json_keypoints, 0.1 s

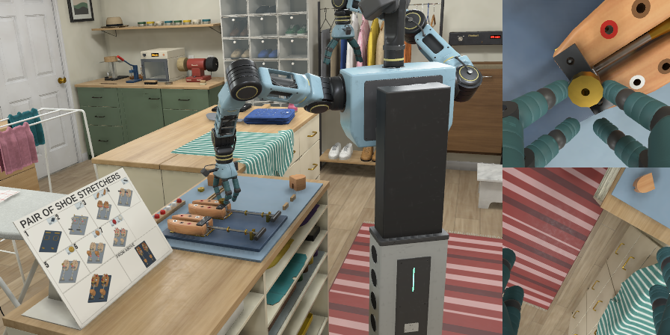R 469 62 1375, 0 0 -100, 0 100 0, 112, tips 19 -66 131, 19 66 131, -19 66 131, -19 -66 131. L 148 556 963, 0 0 -100, 88 48 0, 23, tips 19 19 131, 19 -20 131, -19 -13 130, -19 14 130. Base. Camera -1503 590 1605, 95 -7 -31, -9 -99 -5
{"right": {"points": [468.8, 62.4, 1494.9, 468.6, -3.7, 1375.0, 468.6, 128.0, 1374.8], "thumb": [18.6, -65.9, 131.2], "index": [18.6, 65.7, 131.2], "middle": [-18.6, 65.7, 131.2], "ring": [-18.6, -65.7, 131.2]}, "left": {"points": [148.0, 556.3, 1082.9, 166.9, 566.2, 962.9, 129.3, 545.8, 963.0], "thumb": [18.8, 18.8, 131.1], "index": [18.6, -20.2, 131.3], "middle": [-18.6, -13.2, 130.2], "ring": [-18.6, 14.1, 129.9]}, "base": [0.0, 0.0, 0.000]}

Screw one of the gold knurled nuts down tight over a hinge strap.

{"right": {"points": [468.6, 62.4, 1494.9, 468.7, -3.7, 1375.1, 468.6, 128.0, 1374.8]}, "left": {"points": [135.2, 554.3, 1082.8, 149.0, 551.6, 962.9, 121.9, 556.4, 962.8], "thumb": [18.8, 14.8, 130.1], "index": [18.6, -13.2, 129.3], "middle": [-18.6, -12.2, 129.2], "ring": [-18.6, 13.1, 129.9]}, "base": [-0.1, 0.0, 0.000]}
